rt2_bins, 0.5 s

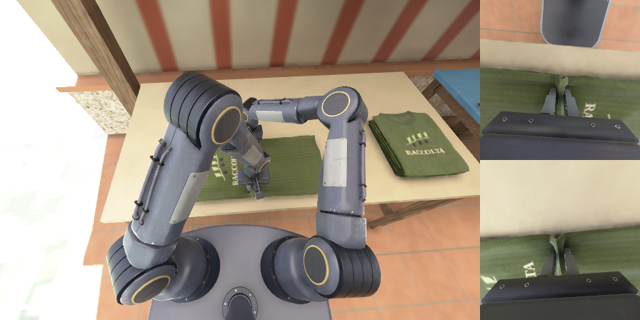R 545 -31 18, 0 0 -100, 7 -100 0, 17. L 345 -45 19, 1 -1 -100, -7 100 -1, 15. Base. Camera 41 0 732, 52 0 -86, 1 -100 0

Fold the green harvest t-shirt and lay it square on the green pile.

0 128 128 128 128 128 128 217 128 128 128 128 128 128 215 128 128 128
